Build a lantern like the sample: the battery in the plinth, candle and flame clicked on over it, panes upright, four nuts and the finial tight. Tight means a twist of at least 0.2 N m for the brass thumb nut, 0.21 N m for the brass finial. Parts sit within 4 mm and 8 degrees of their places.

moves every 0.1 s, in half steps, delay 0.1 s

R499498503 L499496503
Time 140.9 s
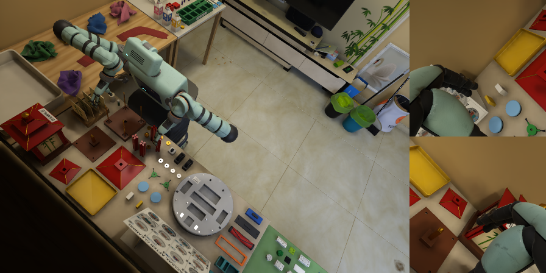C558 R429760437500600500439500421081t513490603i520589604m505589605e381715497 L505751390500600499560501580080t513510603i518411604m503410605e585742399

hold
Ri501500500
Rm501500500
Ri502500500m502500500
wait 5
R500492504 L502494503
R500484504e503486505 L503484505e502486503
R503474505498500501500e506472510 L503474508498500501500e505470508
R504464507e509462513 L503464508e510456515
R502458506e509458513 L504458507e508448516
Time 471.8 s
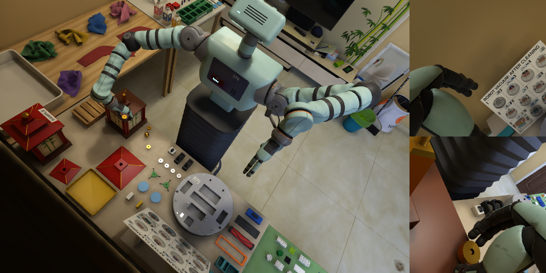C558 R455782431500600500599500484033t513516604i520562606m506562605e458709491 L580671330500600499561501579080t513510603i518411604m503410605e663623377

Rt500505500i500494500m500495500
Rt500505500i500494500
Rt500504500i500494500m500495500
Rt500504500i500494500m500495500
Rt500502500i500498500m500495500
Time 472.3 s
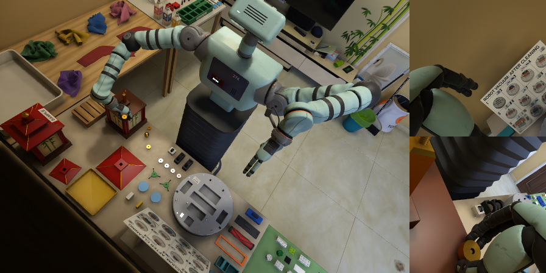C558 R455782430500600500599500483021t513522605i520555606m506555605e458709491 L580671330500600499561501579080t513510603i518411604m503410605e663623377

Rt500501500i500497499m500499500
Rt500506499i499495499m500498499
Rt501511497i499493498m499496498
Ri499494498
R501498502500506500500t501511497i499493498m500495498
R503498501500542500500
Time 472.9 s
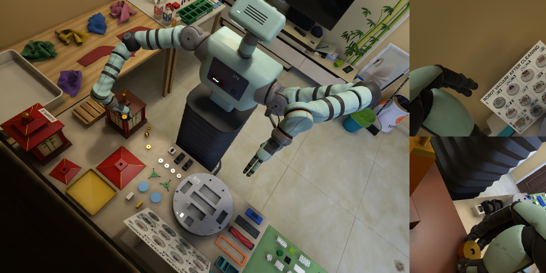C558 R455782430500600500598500481018t513523604i521553606m505554605e459709491 L580671330500600499561501579080t513510603i518411604m503410605e663623377

R503498501501580502500
R501498502499596503500t501513497i498493498m500495498
R501498502498600501500t501514496i498492498m499494498e514474570
R499498503497600499500t502515496
R499498503498598501500
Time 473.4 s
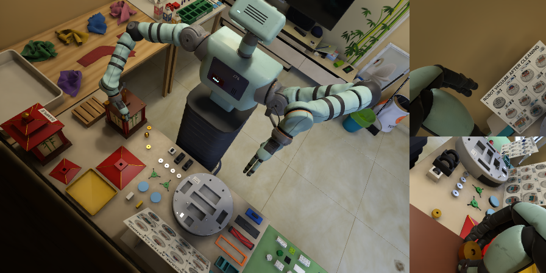C558 R455782430500600501549501413018t512523604i520553606m505554605e462703509 L580671330500600499561501579080t513510603i518411604m503410605e663623377

R498498501500586500500
R503498501499572498500i498491497m500493498e506486520
R506498498497570499500e535540540
R506500498498582501500e565592549
R501498502499594503500
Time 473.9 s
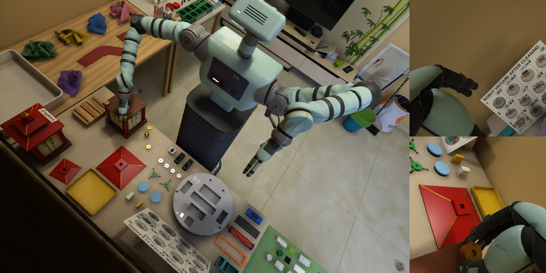C558 R455782430501600501483501401017t510523604i520551605m505554605e465702516 L580671330500600499561501579080t513510603i518411604m503410605e663623377

R499498503499600503500t506515496
R501498502499602503500
R500498500501602502500
R500498500501602502500
R500498500501602502500
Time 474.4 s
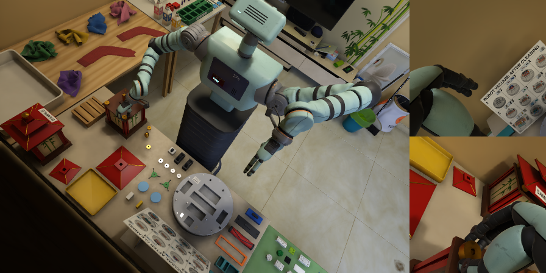C558 R454782431501600499406500466017t513523604i520553606m505553605e491738512 L580671330500600499561501579080t513510603i518411604m503410605e663623377

R502498499503590501500
R504498500504552502500
R503498501504518502500
hold
hold
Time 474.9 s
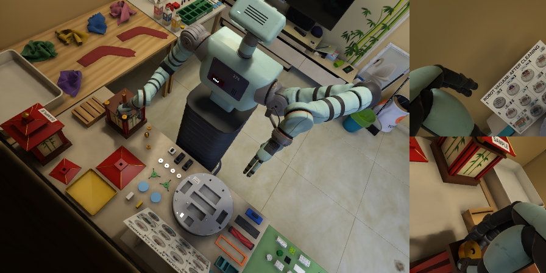C558 R455782431500600500400500508017t513524604i520553606m505553605e504750498 L580671330500600499561501579080t513510603i518411604m503410605e663623377

R500498500500496500500t502509498i499493498m500495498
R500498500500492500500t500503499i500498499m500499499
R502498499500492500500t500499500i500501500m500501500
R502498499500486500500t500499500i499502500m500502500
R500496500500454500500t500498500i499502500m500502500
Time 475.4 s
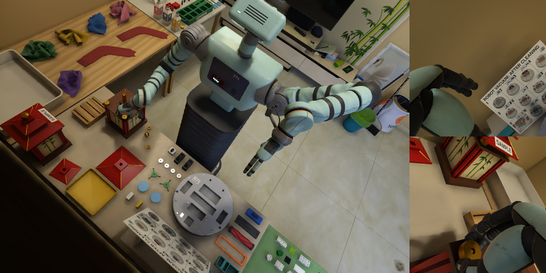C558 R455782431500600500400500501021t513522604i521555606m504555606e502748501 L580671330500600499561501579080t513510603i518411604m503410605e663623377

R500498500500420500500t500498500i500502500m500502500
R501498502499406498500t500494500i500507500m500506500e410402589
R499496503499402498500t499493500
R499498503499402498500t499496500m501504500
R501498502498402497500t500499500
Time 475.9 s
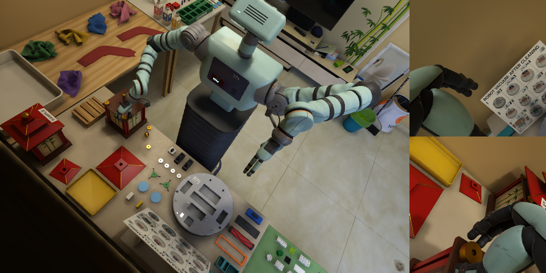C558 R455783430499600501427500431033t513516604i520562606m504561606e484729517 L580671330500600499561501579080t513510603i518411604m503410605e663623377

R503496501498402497500t500501500
R503496501499406498500
R497496502499418498500
R490496504499430498500
R492496503500432500500t499500500i500500499
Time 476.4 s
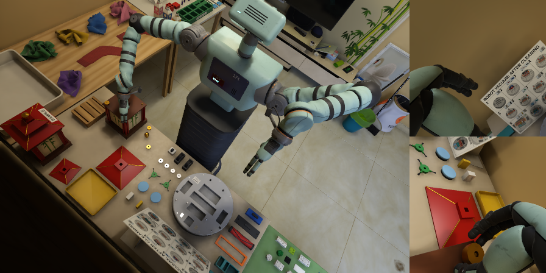C558 R455783431500600501510501401033t513517604i520562606m505563606e462698512 L580671330500600499561501579080t513510603i518411604m503410605e663623377

R500496500500420500500
R504494500499408498500
R506494501499402498500m501498499
R503496501499402498500
R502496499502402499500
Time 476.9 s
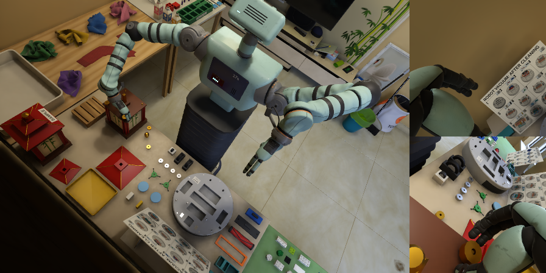C558 R455782431500600499577500436033t513517604i520562605m506562605e460704504 L580671330500600499561501579080t513510603i518411604m503410605e663623377

R501496497503410501500
R499496498503444501500
hold
R502498503501498502500
hold
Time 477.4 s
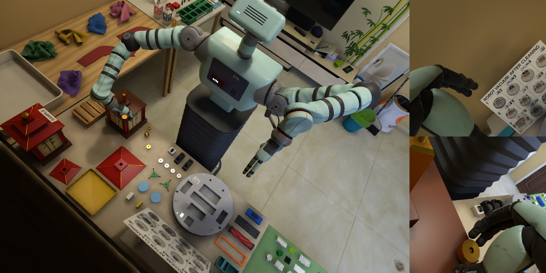C558 R455782430500600500599500484033t513517604i520562605m506562605e458708491 L580671330500600499561501579080t513510603i518411604m503410605e663623377

Rt500503500i500498500m500497500
Rt500505500i500496500m500495500
hold
Rt500504500i500496500m500495500
R503496501t500504500i500496500m500495500
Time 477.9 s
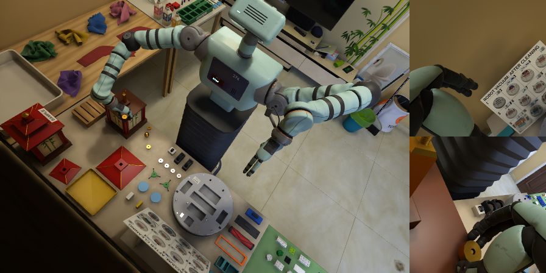C558 R455782431500600500599500483025t513521604i520559605m506558605e458708491 L580671330500600499561501579080t513510603i518411604m503410605e663623377

Rt500504500i500496500m500495500
Rt500499500i500496500m500495500
Ri500496501m499500500
Rt500504499i499500500m500498499
Rt501511498i499499499m500496498
Rt501515496i499497498m500494497
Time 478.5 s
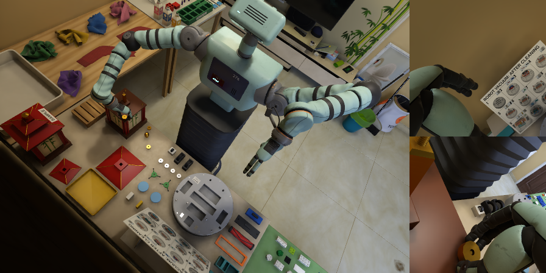C558 R455782430500600500599500483020t513522605i520555605m506554605e458708491 L580671330500600499561501579080t513510603i518411604m503410605e663623377

Rt501511497m500495498
R503496501500506500500
R503496501500542500500t501509498
R503498501500580500500
R504498502500596500500t501511497i499496499m499495498
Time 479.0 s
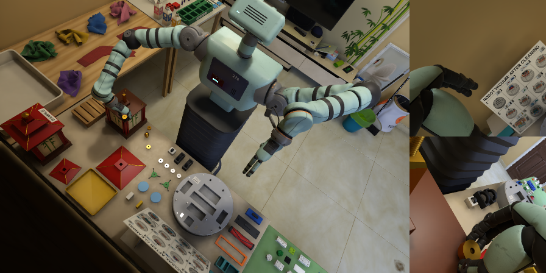C558 R455782430500600501589500454018t512523604i520554605m506553605e459707498 L580671330500600499561501579080t513510603i518411604m503410605e663623377

R502498503498600501500t502513497i499496499m499495498e512468571
R502498503498600501500t503514496i500495499m499494498
R501498502501598502500i500495499m500494498
R503498501500586500500
R506498501497572499500t503512497e509488525
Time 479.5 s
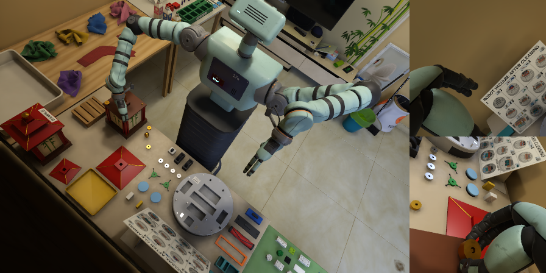C558 R454783431499600502524502403017t511524604i520555605m505553605e461699510 L580671330500600499561501579080t513510603i518411604m503410605e663623377

R509498499497566499500e534540542
R509498499497578499500e564590552
R504498500498594501500e582618543
R501498502499602503500t506513497
R501498502499604503500
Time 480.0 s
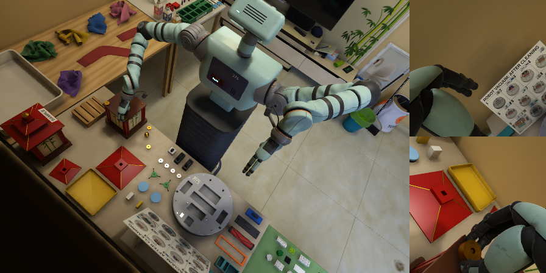C558 R455783430501600500442501418017t511524604i520554605m505553605e477719520 L580671330500600499561501579080t513510603i518411604m503410605e663623377

R502498499500602504500
R501498497502600503500i498493498
R499498498501600502500
R499498498501594502500
R502498499501558502500
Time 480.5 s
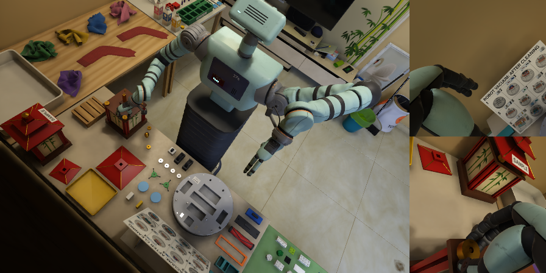C558 R455782431501600499400501499017t512523605i520554605m505551605e501747502 L580671330500600499561501579080t513510603i518411604m503410605e663623377

R502498499503522501500
hold
R499498498501500502500
hold
Rt502510497i500496499m500497499
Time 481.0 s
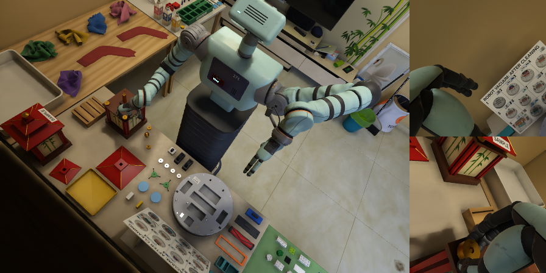C558 R455782431500600500400500508017t512524605i519554605m505552605e504750498 L580671330500600499561501579080t513510603i518411604m503410605e663623377

R499498498500496500500t501503499i500498499m500499499e490494506
R499498498500494500500t500499500i500501500m500501500e488492510
R499496498500492500500t500499500m500501500
R499496498500486500500t500499500i500502500m500502500
R500498500500454500500t500498500i500503500m500503500
